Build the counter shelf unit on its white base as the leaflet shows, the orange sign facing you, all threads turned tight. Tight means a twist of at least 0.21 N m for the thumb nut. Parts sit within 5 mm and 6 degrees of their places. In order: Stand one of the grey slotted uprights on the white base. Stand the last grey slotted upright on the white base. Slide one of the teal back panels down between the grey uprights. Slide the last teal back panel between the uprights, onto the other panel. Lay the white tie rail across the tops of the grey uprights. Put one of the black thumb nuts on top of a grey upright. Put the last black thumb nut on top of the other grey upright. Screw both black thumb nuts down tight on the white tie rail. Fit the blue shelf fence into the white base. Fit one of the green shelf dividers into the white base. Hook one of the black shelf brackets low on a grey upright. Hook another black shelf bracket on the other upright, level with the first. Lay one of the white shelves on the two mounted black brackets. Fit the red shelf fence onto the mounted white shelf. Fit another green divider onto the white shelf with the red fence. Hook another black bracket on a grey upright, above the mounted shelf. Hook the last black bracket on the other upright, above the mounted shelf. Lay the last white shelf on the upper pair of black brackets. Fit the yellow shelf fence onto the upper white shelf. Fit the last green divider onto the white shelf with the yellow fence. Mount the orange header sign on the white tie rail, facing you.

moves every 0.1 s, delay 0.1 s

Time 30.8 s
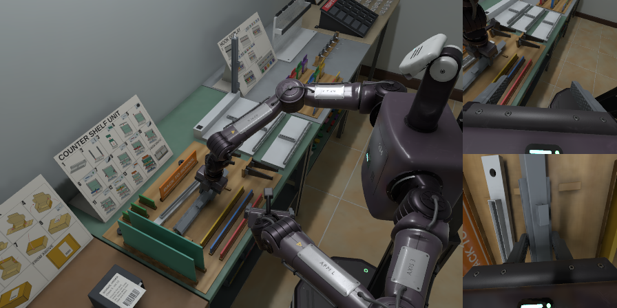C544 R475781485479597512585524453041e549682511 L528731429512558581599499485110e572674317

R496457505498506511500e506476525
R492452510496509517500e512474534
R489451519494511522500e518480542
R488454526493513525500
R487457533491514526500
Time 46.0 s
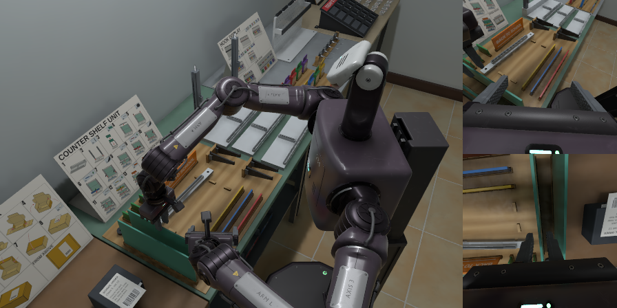C544 R445750425500600500451500413022e498661475 L486730410503558581600500497110e543674304

R502515501
R501510502
R502506501
R502502501
hold
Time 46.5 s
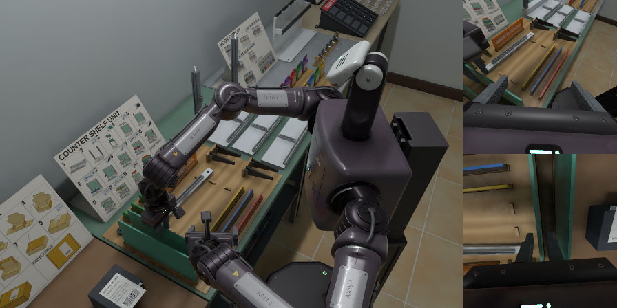C544 R445756425500600500451500413022e498664474 L486730410503558581600500497110e543674304

hold
R501500501500500500478
hold
hold
hold
hold
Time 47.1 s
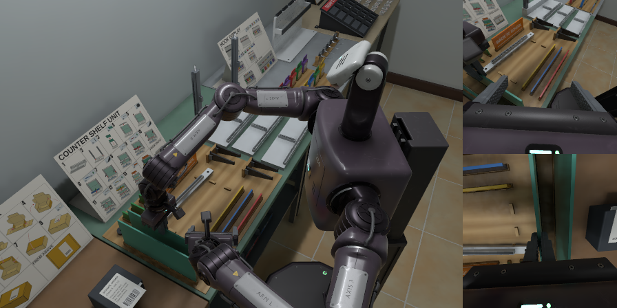C544 R445756425500600500451500413005e498664474 L486730410503558582600500497110e543674304

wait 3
L497500498
L490501494500499500500
L480503488500496501500
R502498501 L470504482500492502500
R502493501 L459505476500485502500
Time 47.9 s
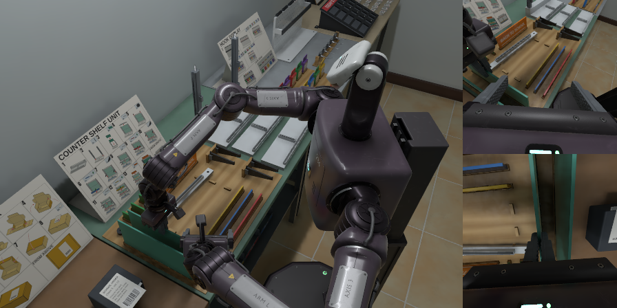C544 R445756425500600500451500413004e498664474 L479732405499558582600500501110e543675304

R501487501 L452506472501480501500
R501479502 L449507470502478500500
R502474502 L450507471502478500500e496503502
R502477505500499501500 L457507476502482500500e492502503
R501481510500496501500 L465506481501487500500
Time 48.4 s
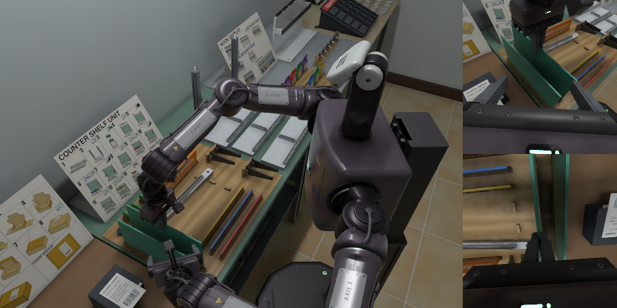C544 R445747425500600500451500413004e499658476 L453736389469555577593500537110e543677304

R500482520500493503500 L476505487500493500500
R500480531500490505500 L486502493500497500500
R502472540500491506500 L495500498
R505464542499496506500e513475544
R510460535498507503500e517473535
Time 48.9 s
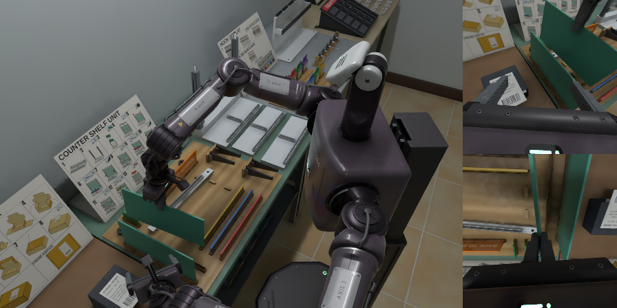C544 R444737438493600500463497407004e501651491 L443738384462555575589499545110e540678306

R514460525497518500500e517474522
R515465514497526498500e516475509
R516472507497530496500e513478500
R517480504498531494500e511483497
R518486504498530494500e508488497
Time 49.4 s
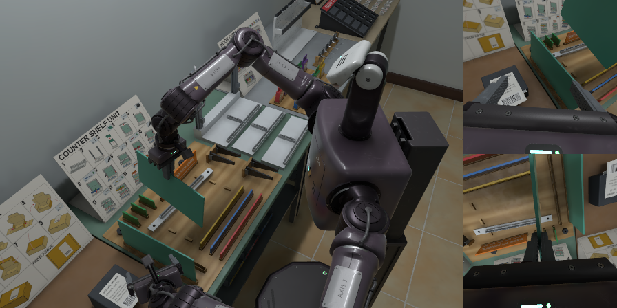C544 R451716450493600498429493430004e511634503 L443738383462555574589500546110e540677306

R518492504498526495500e507490499
R517495505499521496500e505494502
R515498505499514497500e502499504
R511500504499507498500 L501499501
R506500503
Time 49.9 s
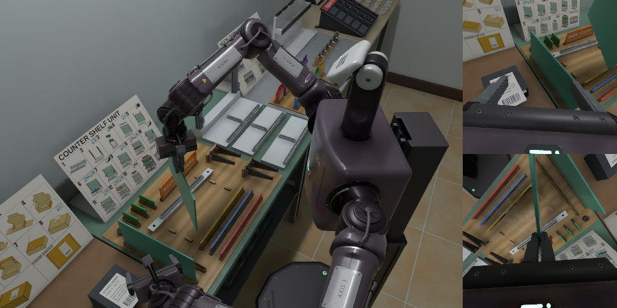C544 R460714452500600497407499463004e515631506 L443738384462555574589500545110e540678306

hold
hold
hold
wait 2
L502499502
hold
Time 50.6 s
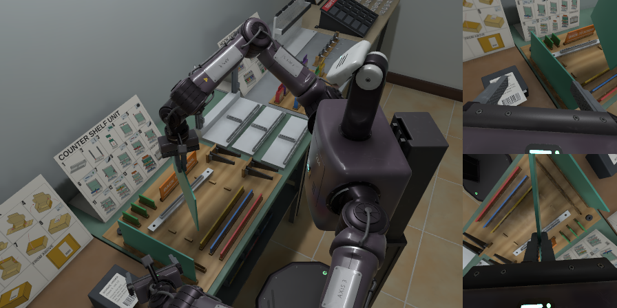C544 R461714452500600497407499464004e515631507 L443738384462555574589500546110e540677306

hold
L501499501
hold
R502497501 L501497501
R502493501e498495497 L501493501e497494502
R502488501e498489497 L501488501e497488502
R501483501e498484497 L501482501e497483502
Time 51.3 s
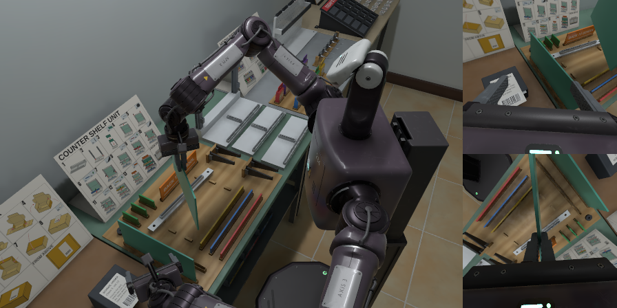C544 R461712452500600497407499464004e515630507 L443736384462555574589500546110e540676305

R501478501e498481497 L501478501e497481501
R501473501e499478497 L501473501e498478501
R502473501e500478496 L502473501e498478501
R502478501e499481497 L502478501e497480501
R502481501e498482497 L501480501e497481502
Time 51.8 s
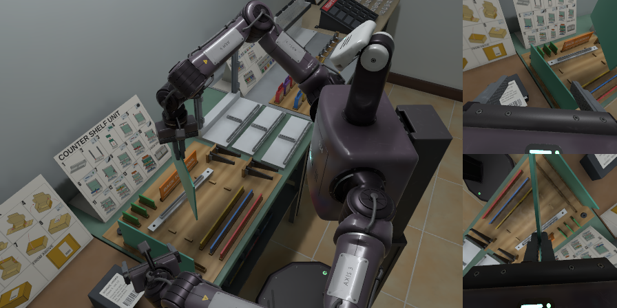C544 R461698452500600497407499464004e515617506 L443722384462555574589500546110e540663305

R501481502e498482498 L501481501e496481502
R501480502e498481497 L501480501e497481502
R502479501e498481497 L501479501e497481501
R502480501e498482497 L501480501e497481502
R502481501e498483497 L502481501e497482502
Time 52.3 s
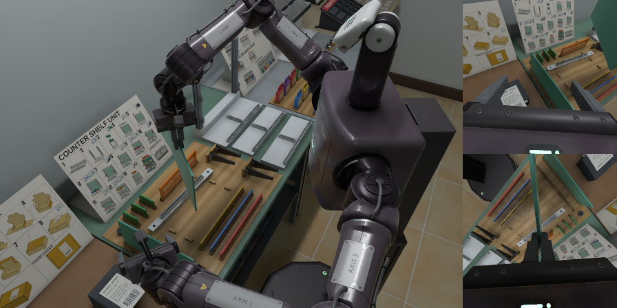C544 R461688452500600497407499464004e515608506 L443712384462555574589500546110e540655305

R502481501e498483497 L502480501e497482501
R501481501e498483497 L501481501e497482502
R501481501e498482497 L501481501e496482502
R502480501e498482497 L501480501e496481502
R502480502e498482497 L501480501e497481502
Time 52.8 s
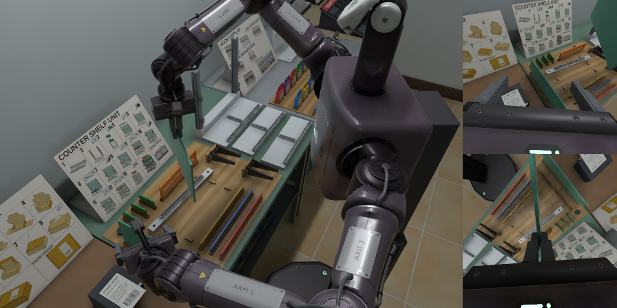C544 R460677452500600497407499464004e515596506 L443701384462555574589500546110e540642305

R502481502e498483498 L502481502e497482502
R502481501e497482497 L502481502e497482502
R502483501e497482497 L501483501e496481502
R501487501e496485498 L501487500e496483502
R501493501 L501493501
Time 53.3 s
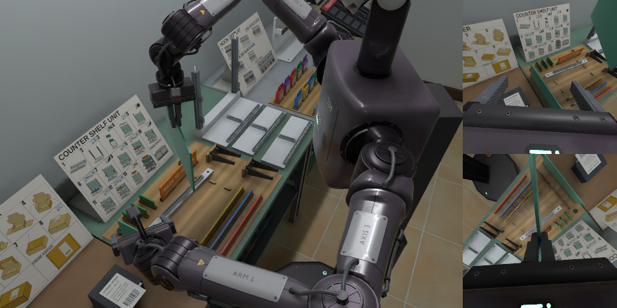C544 R461668452500600497407499464004e515586507 L443692384462555574589500546110e540632305

hold
hold
hold
hold
L502498501
B500497498
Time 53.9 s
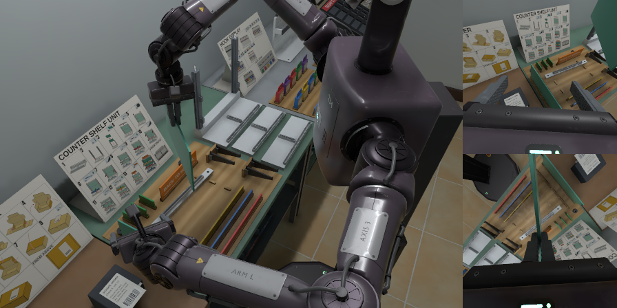C544 R460668452500600497407499464004e515586507 L443692384462555574589500546110e540632306

B501490493
B501480486
B501469479
B502460472
B502452467
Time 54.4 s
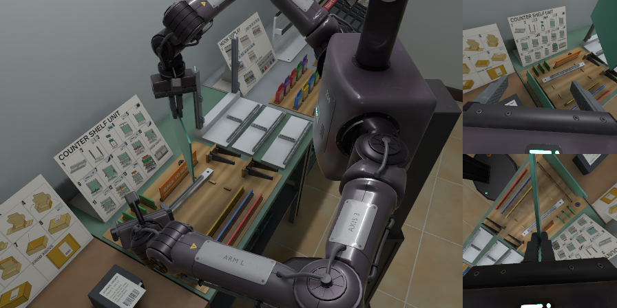C544 R461668468500600497405499469004e519586525 L440692401466555576591499541110e531632322

B502446462
B501441459
B501438457
B501436456
B502436455
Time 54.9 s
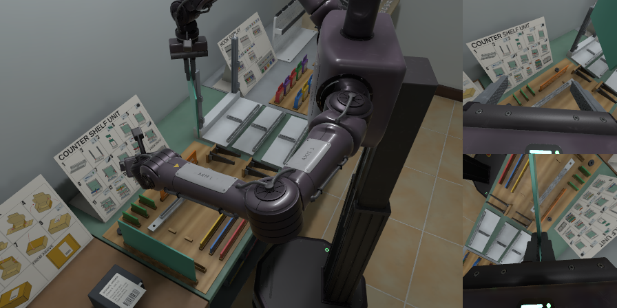C544 R469668519500600497401499484004e535585567 L438692457478555581596500527110e516632365

B502437456
B502441458
B501446462
B501452466
B501459472
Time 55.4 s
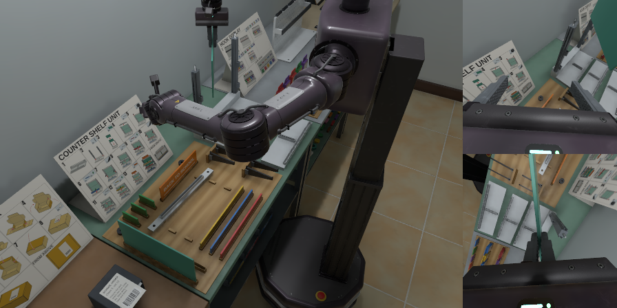C544 R485668571499600496400499499004e557585605 L444692514491555583599500511110e507632408

B502468478
B501478485
B501488491
hold
R500499496501500500500
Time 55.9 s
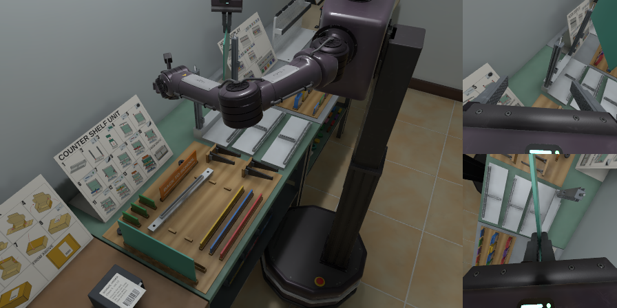C544 R494668591499600496400499506004e565586617 L450692536496555583600500505110e505632423

hold
hold
hold
hold
hold
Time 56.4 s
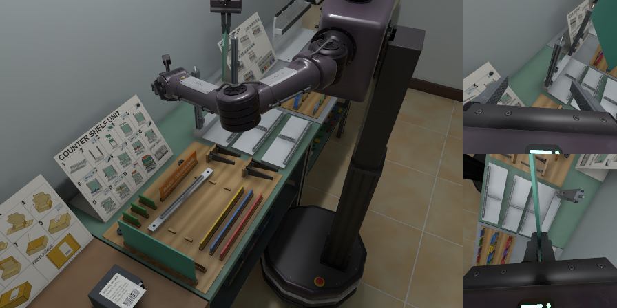C544 R493668589499600498400499506004e565585617 L449692534496555583600500505110e505632423

hold
hold
hold
R501498505
R499497513500501501500
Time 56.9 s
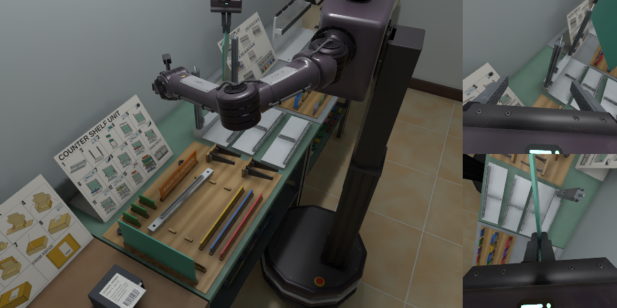C544 R493668589499600497400499506004e565585617 L449692535496555583600500505110e505632423

R496495523499505501500
R493493531499510502500
R489493537499517502500
R487494538498521502500
R487496530498521500500
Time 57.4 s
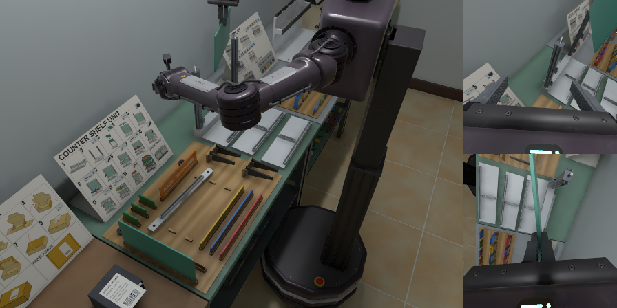C544 R488665605496600496403497525004e566588620 L449692535496555583600500505110e505632423

R490499521499519498500
R492501511500512498500
R495503505500506499500
R499501502500503500500
hold
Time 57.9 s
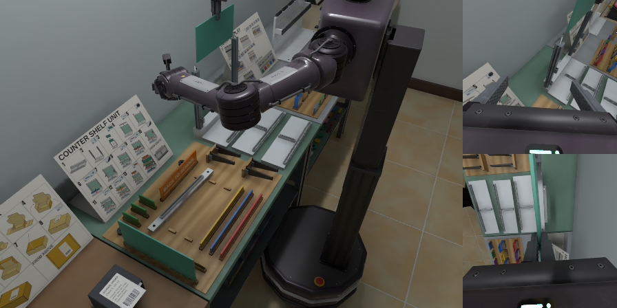C544 R482666613497600495413500548004e561590617 L449692535496555583600500505110e505632423

hold
hold
hold
R502500500
hold
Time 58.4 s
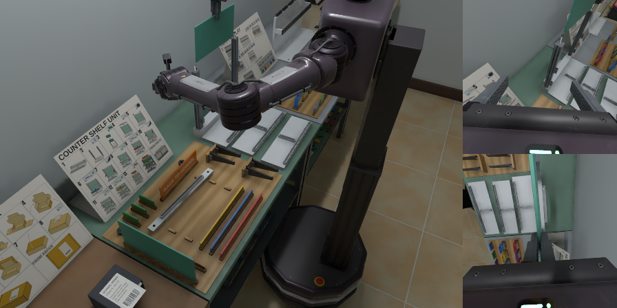C544 R482666613497600495413500549004e561590617 L449692535496555583600500505110e505632423

R503500500
hold
hold
hold
R502501500
R502503500
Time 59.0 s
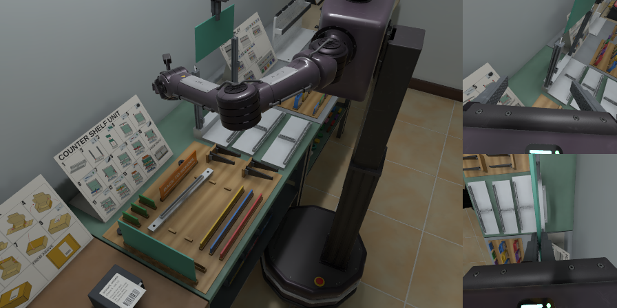C544 R482666613497600495413500549004e561591617 L449692535496555583600500505110e505632423

R502504500
R502504501 L502499501
R502505501
R502505500
R503505500
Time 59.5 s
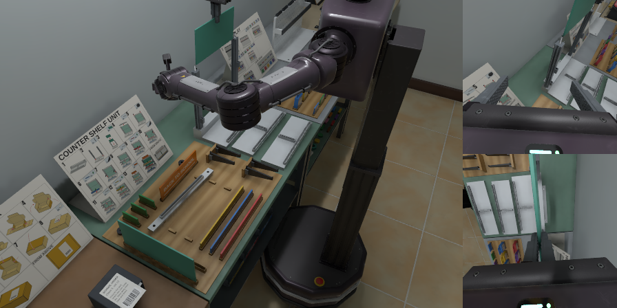C544 R482669613497600495413500549004e560592618 L449692535496555583600500505110e505632423

R503505501
R503504501501500499500
R503504502
R503504502501500499500
R502504501501500499500
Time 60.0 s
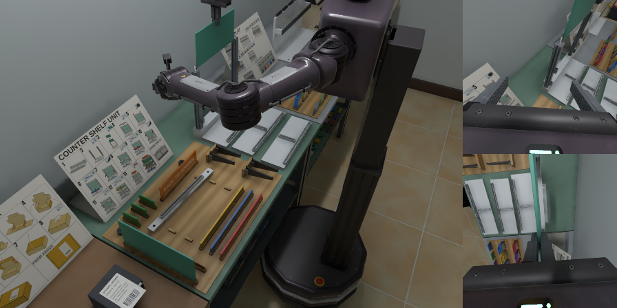C544 R482672614498600497413500549004e560593618 L449692535496555583600500505110e505632423

R501503499502500500500
R502504499502500500500
R502504499
R501504499
R501505499501500500500e493501493
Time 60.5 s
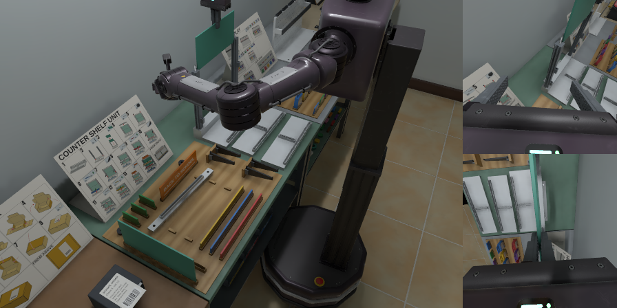C544 R482675613499600499413500549004e558594618 L449692535496555583600500505110e505632423

R502505499
R502504499
R502504499500500500500
R502503499
R501502500
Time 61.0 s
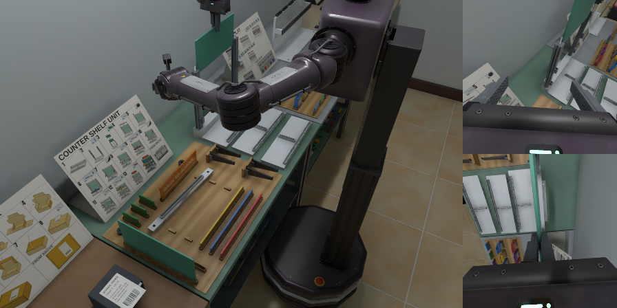C544 R482678612500600500413500549004e557594617 L449692535496555583600500505110e505632423

hold
hold
R503499500500500500500
hold
R502502501
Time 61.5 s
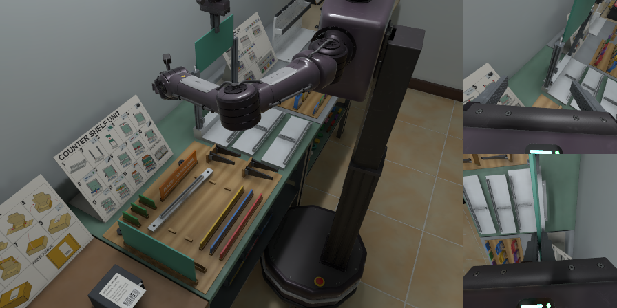C544 R482678612500600500413500549004e557595617 L449692535496555583600500505110e505632423

R502509501
R502521501
R502533500
R502541500
R502544500
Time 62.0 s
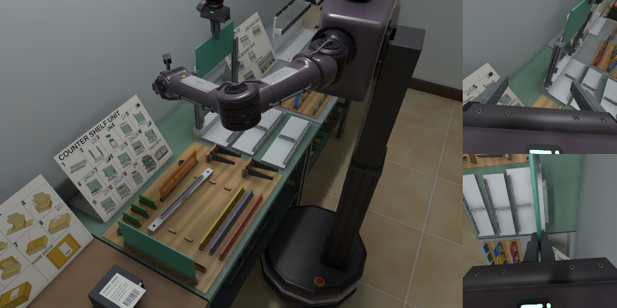C544 R482687612500600500413500549004e556599619 L449692535496555583600500505110e505632423

R502544500
R502543500
R502543500
R502544500
R502544501e490534498
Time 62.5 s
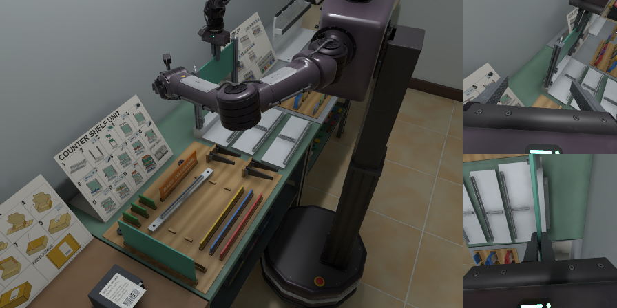C544 R482715612500600500413500549004e550616621 L449692535496555583600500505110e505632423

R502543501e491537497
R502542500
R502540500
R502532500
R501520500
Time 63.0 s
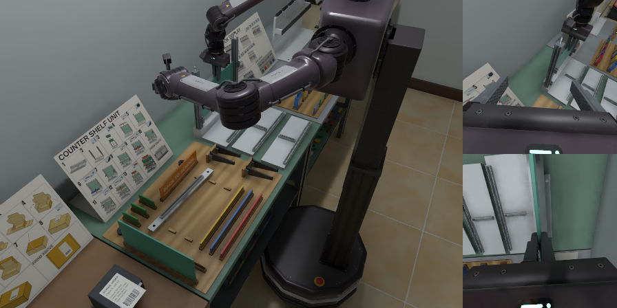C544 R482739613500600500413500549004e547632619 L449692535496555583600500505110e505631423

R502510500
R502505500
R502502501
R502501501
hold
